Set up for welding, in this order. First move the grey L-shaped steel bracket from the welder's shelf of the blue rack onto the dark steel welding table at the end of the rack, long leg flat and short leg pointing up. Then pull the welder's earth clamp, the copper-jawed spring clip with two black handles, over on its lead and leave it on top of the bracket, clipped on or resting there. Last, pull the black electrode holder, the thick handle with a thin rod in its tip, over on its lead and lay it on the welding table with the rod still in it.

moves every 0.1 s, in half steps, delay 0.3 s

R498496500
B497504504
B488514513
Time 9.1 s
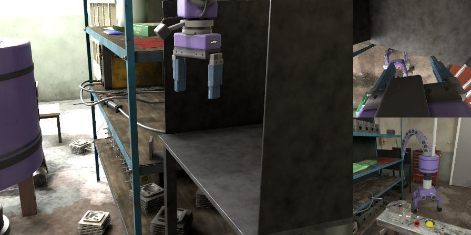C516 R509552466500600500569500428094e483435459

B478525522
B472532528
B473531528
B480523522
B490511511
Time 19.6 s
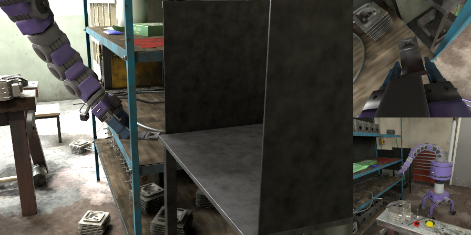C516 R458598542569571488482500402065e388499533

R428440481
R438444477
R450452477
R461462482
R478478487498500500500
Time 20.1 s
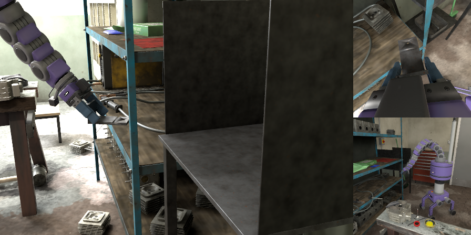C516 R437584538570571488482501402065e361487539

R493488497
hold
hold
hold
hold
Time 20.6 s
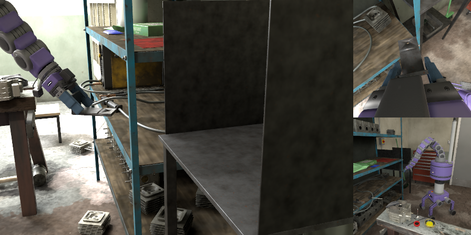C516 R430578535569571487482500402065e354483540

R499492496
R499490496499500496500
hold
R498494498
hold
hold
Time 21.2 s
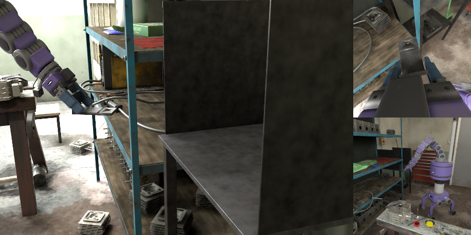C516 R431577535570570487482500402065e353483540

B495499498
B483500491
B469500484
B462500480
B466500482
B480501489
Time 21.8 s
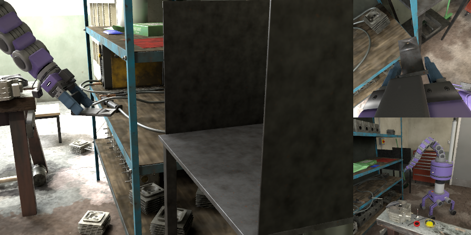C516 R430578529570570486480500402065e352483533

B496497491
B506486480
B510473463
B513463450
B514459445
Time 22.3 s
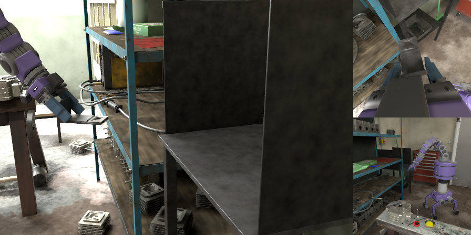C516 R429577513569570482475500403065e356483523

B513463447
B511472457
R491492505500500498500 B507484474
B504494488
B509493486
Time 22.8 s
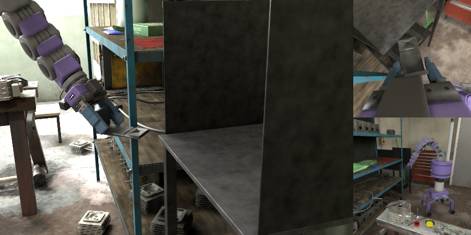C516 R464578482564571470457500410065e392483507

B520484472
B530472457
R508498489 B537463446
B541459439
B542459436
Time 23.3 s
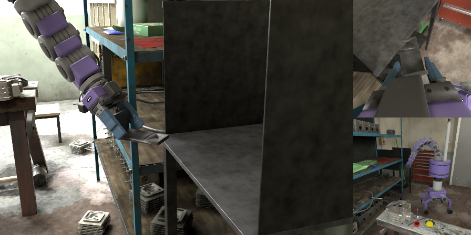C516 R477577473561570463449500414065e412483502

B540462439
B535468447
B528475458
B518484472
B508494488
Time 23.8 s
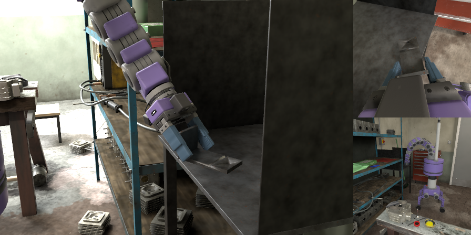C516 R516578435551571451431500428065e458483480

hold
hold
hold
hold
hold
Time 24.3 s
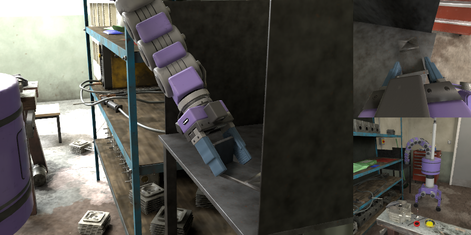C516 R525577424548571448426500433065e466483476

hold
hold
hold
R501490504500504502500
R503486510503510506500
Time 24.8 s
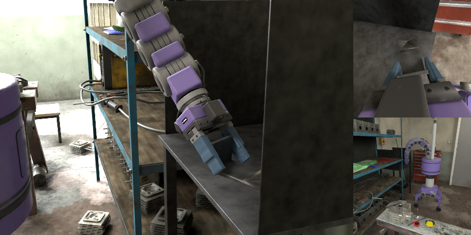C516 R525578424548571448426500433065e467483475

R509480517505516509500
R514476522506522511500
R521476531506530513500
R527480534504542512500
R535490531501546506500
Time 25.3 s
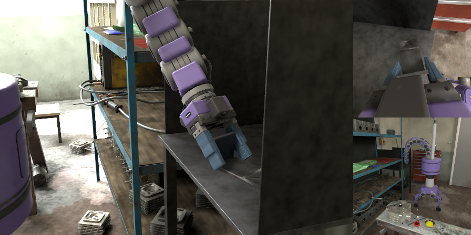C516 R526575427538575446420497440065e478474470

R538500527495544497500
R538508521491542491500
R539518516490536487500
R538526510490530485500
R534532509490526487500
